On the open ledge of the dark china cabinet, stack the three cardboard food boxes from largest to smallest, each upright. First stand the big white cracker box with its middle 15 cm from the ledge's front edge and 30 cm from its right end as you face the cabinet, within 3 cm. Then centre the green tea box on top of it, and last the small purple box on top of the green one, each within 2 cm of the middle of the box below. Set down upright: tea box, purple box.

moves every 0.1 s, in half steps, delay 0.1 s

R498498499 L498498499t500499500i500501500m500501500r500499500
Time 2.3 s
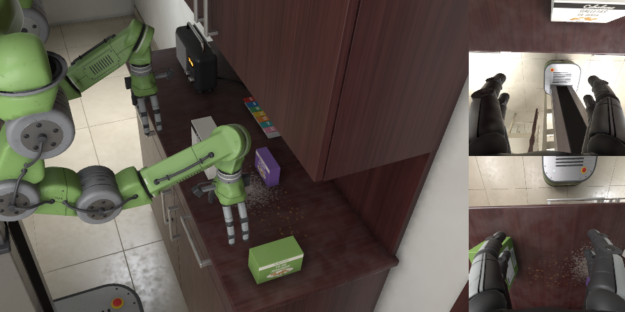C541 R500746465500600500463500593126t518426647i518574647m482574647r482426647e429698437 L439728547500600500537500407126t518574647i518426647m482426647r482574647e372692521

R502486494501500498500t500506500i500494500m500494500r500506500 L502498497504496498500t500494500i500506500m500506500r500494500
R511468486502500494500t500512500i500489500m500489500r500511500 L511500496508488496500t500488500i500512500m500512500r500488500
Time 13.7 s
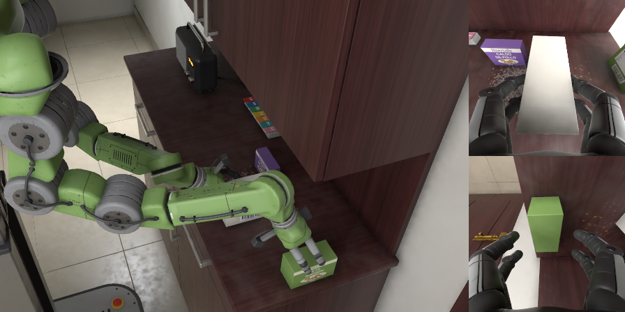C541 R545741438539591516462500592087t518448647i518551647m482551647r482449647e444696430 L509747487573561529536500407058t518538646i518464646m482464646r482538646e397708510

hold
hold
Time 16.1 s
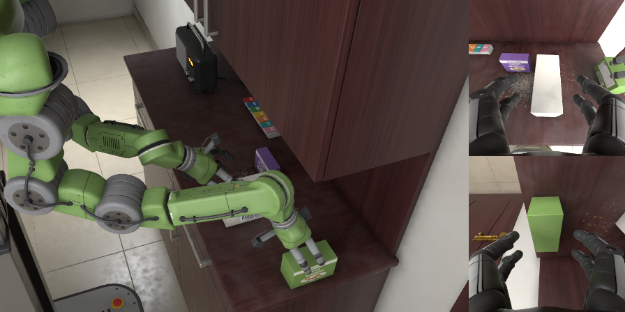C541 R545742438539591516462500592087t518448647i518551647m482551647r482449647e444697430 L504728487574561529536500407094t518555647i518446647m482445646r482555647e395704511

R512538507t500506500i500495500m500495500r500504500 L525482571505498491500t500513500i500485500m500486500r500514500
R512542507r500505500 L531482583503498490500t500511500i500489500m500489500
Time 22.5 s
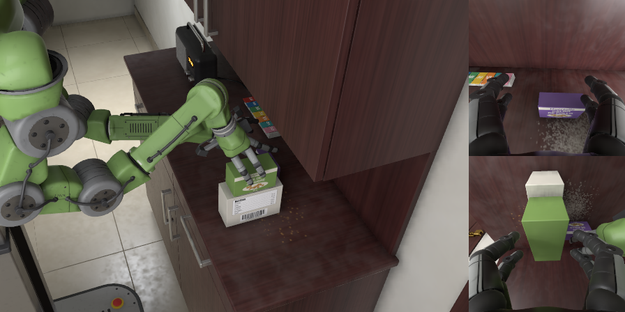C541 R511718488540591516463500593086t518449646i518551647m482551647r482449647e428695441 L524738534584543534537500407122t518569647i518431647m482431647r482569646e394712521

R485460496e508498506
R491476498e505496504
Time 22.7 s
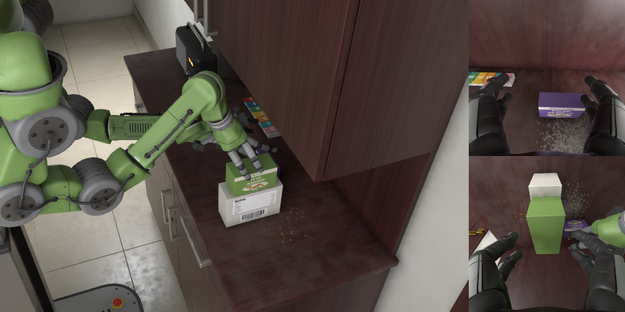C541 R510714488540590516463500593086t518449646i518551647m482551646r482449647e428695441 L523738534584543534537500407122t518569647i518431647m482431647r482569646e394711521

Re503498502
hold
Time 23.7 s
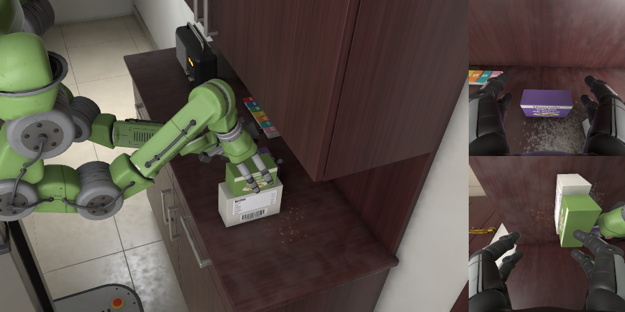C541 R515709469539591516463500593084t518450646i518550647m482550646r482450647e430695438 L527743526584542534537500407122t518569647i518431647m482431647r482569646e398712519

R522504418 L497548500i500504500m500505500r500495500
R523510419 L497542500t500497500i500504500m500505500r500495500
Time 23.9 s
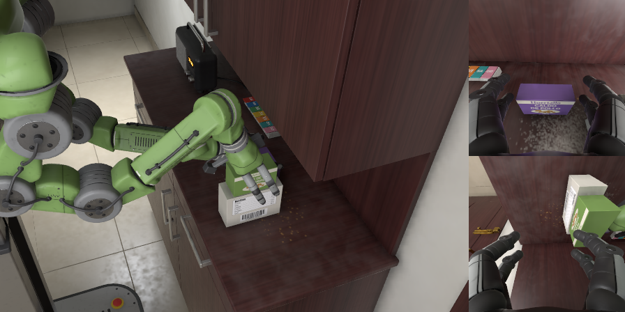C541 R519709457539591516463499593084t518450646i518550647m482550646r482450647e431695435 L527750526584542534537500407114t518564647i518435647m482436647r482564647e399713519

R524514425 L497534500t500498500i500504500m500505500r500495500
R520514436 L497526500t500498500i500504500m500505500r500495500
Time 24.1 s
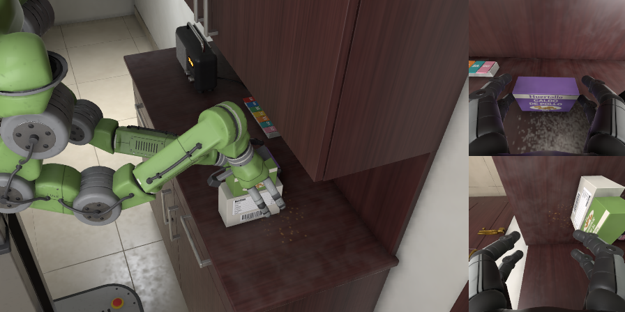C541 R521710451539591516463499593084t518450646i518550647m482550646r482450647e431695434 L527753526584542533537500407111t518563647i518436647m482438647r482562647e399714519

R513510452 L498516499t500498500i500504500m500505500r500495500
R504504472 L497508500t500497500i500504500m500505500r500495500
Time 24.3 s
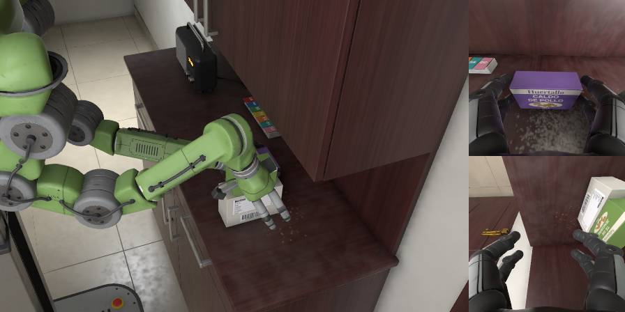C541 R523712444539591516463499593084t518450646i518550647m482550646r482450647e432695432 L527756526585542533537500407107t518562647i518439647m482441647r482559647e400714519

R499500492 Lt500497500i500504500m500501500r500495500
Lt500496500i500504500m500499500r500495500
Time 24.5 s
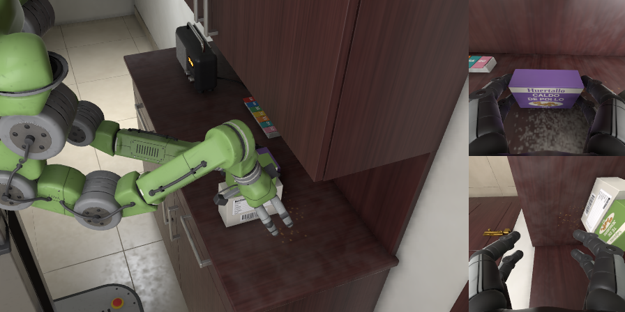C541 R524713442539591516463500593084t518450646i518550647m482550646r482450647e433695431 L527757526585542533537500407102t518559647i518442647m482442646r482556646e400715519

L497498500t500496500i500504500m500499500r500499500
Lt500496500i500499500
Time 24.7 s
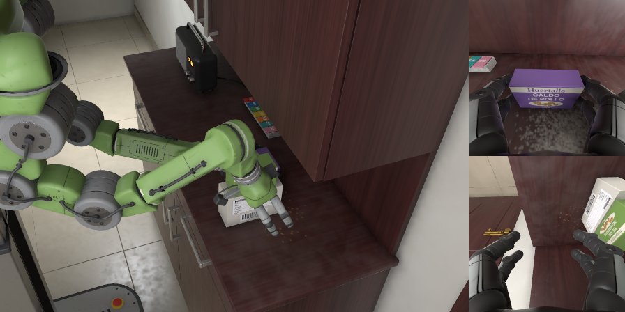C541 R524713442539591516463500593084t518450646i518550647m482550646r482450647e433695431 L527757526584542533537500407099t518557647i518442647m482441646r482556646e400715519

Lt500497500
Lt500499501i500504501m500505501r500495501
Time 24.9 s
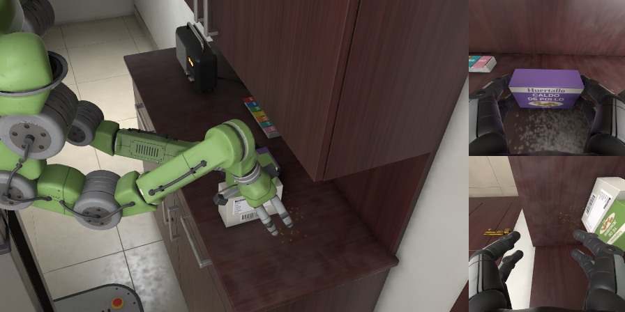C541 R524713442539591515463500593084t518450646i518550647m482550646r482450647e433695431 L527757526584542533537500407098t518556647i518442647m482441646r482556646e400715519

Lt500493501i500516501m500515501r500485501
L497496500t500486501i500527500m500525501r500475500
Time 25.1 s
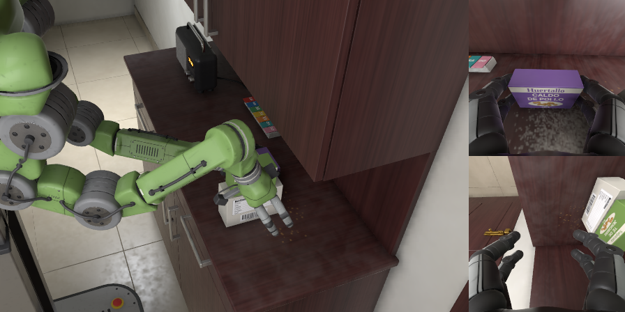C541 R524713442539591515463500593084t518450646i518550647m482550646r482450647e433695431 L527757526584542533537500407098t518556647i518442647m482442647r482555647e400715519

L496482499t500483500i500529499m500527500r500472499
L493464499i500527500
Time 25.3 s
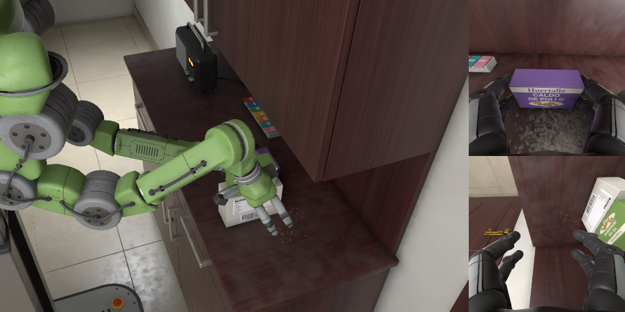C541 R524713442539591515463500593084t518450646i518550647m482550646r482450647e433695431 L527756526584542533537500407095t518555647i518444647m482444647r482555647e400715519

L487444497
L479428494
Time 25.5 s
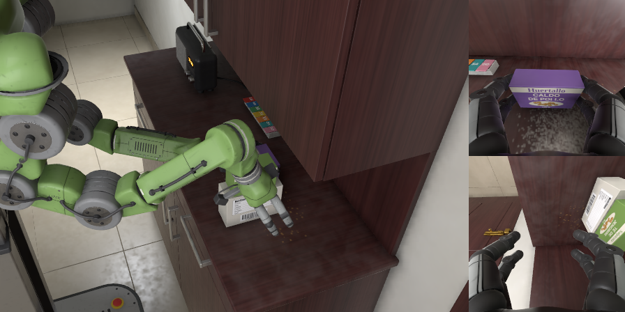C541 R524713442539591515463500593084t518450646i518550647m482550646r482450647e433695431 L526752526584542533537500407094t518555647i518444647m482444647r482555647e399714519

L472416490
L467410490
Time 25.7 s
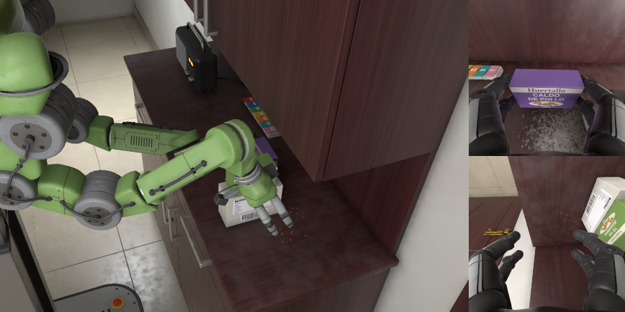C541 R524713442539591515463500593084t518450646i518550647m482550646r482450647e433695431 L524744525585542533536500407094t518555647i518444647m482444647r482555647e396713519

L466408488
L466408488
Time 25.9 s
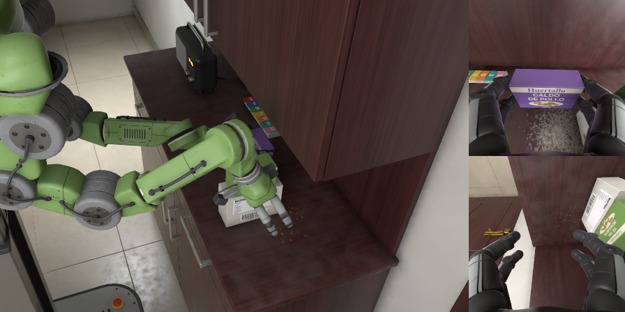C541 R524713442539591515463500593084t518450646i518550647m482550646r482450647e433695431 L520734523585542533536500407094t518555647i518444647m482444647r482555647e393711520

L466408488
L467408487
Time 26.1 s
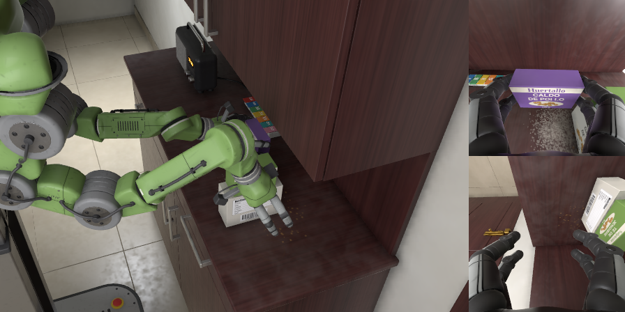C541 R524713442539591515463500593084t518450646i518550647m482550646r482450647e433695431 L517724522585542533536500407094t518555647i518444647m482444647r482555647e390709520

Re500498500 L472416480e500488497
L482428471
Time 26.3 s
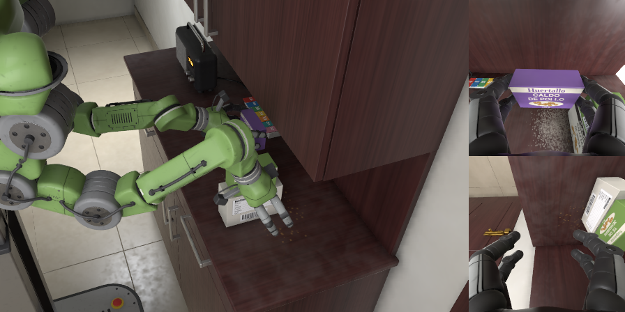C541 R524713442539591515463500593084t518450646i518550647m482550646r482450647e433695431 L514714520585542533536500407094t518555647i518444647m482444647r482555647e388707520

L496446453
L508464438
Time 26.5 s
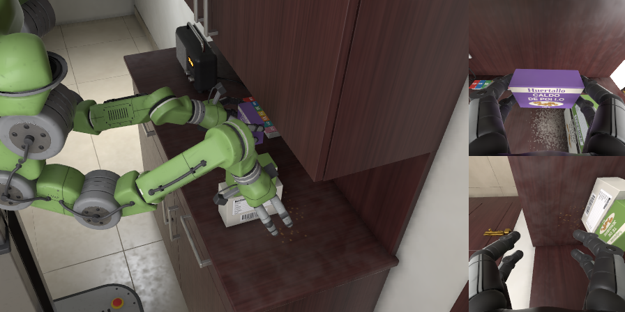C541 R524713442539591515463500593084t518450646i518550647m482550646r482450647e433695431 L512707515585542533536500407094t518555647i518444647m482444647r482555647e390705518

L516484426
L516496418
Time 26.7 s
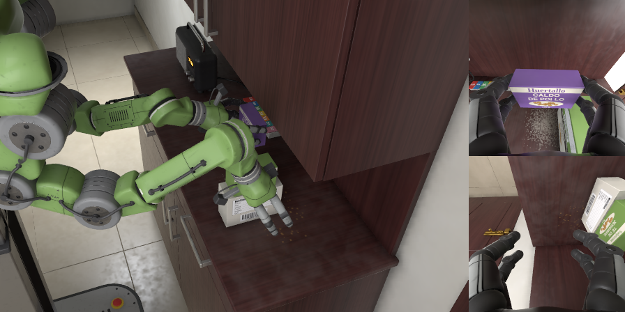C541 R524713442539591515463500593084t518450646i518550647m482550646r482450647e433695431 L514705509584542533537500407094t518555647i518444647m482444647r482555647e392704517

L505504423
L495506432498500499500
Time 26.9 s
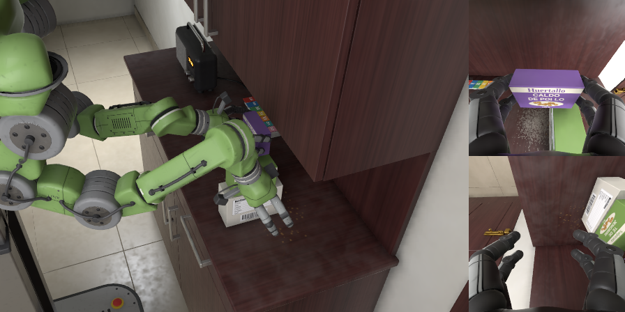C541 R524713442539591515463500593084t518450646i518550647m482550646r482450647e433695431 L516705500584542534537500407094t518555647i518444647m482444647r482555647e397703513

L485506448
L484504462
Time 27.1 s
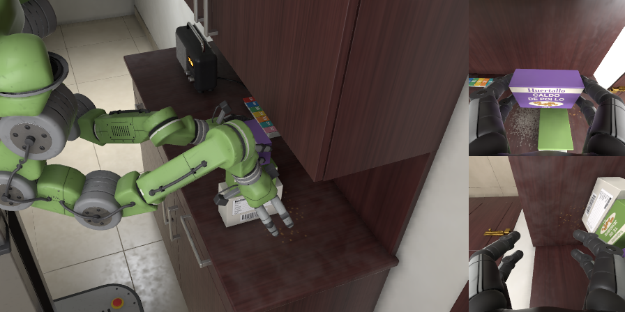C541 R524713442539591515463500593084t518450646i518550647m482550646r482450647e433695431 L515706492584542534537500407094t518555647i518444647m482444647r482555647e399703510

L489504481
L495500496
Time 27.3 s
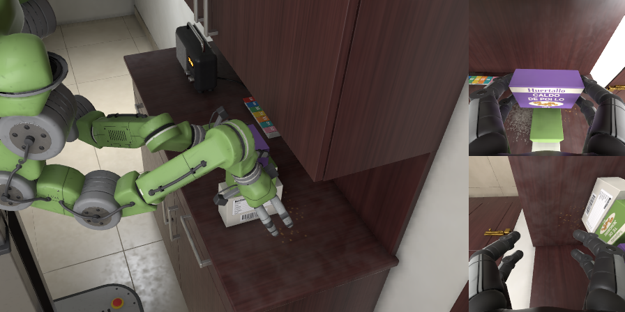C541 R524713442539591515463500593084t518450646i518550647m482550646r482450647e433695431 L514707489584542534537500407094t518555647i518444647m482444647r482555647e399703509

hold
hold
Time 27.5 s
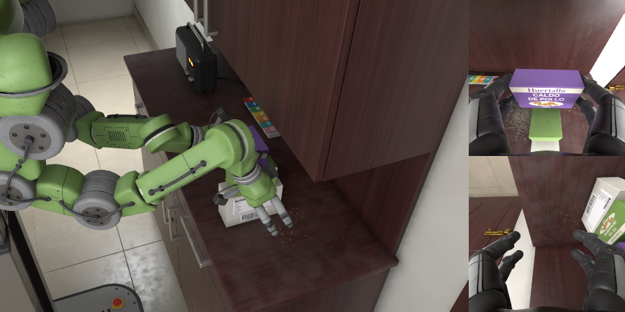C541 R524713442539591515463500593084t518450646i518550647m482550646r482450647e433695431 L513707489584542534537500407094t518555647i518444647m482444647r482555647e399703509

L497504500
L496510499
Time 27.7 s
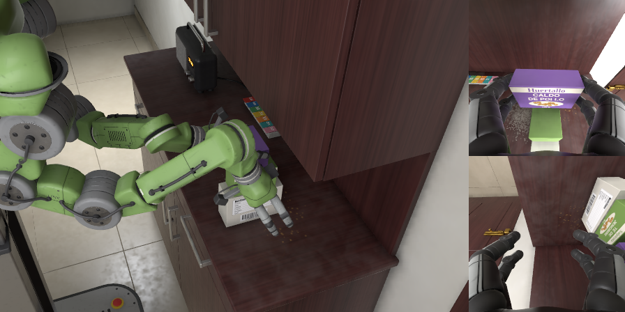C541 R524713442539591515463500593084t518450646i518550647m482550646r482450647e433695431 L514707489584542533537500407094t518555647i518444647m482444647r482555647e399703509

L494512501
L496514502
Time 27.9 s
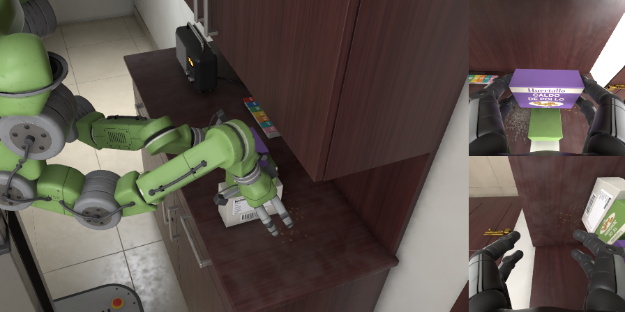C541 R524713442539591515463500593084t518450646i518550647m482550646r482450647e433695431 L514709489584542533537500407094t518555647i518444647m482444647r482555647e398703509

L497514500
L497512500502502501500
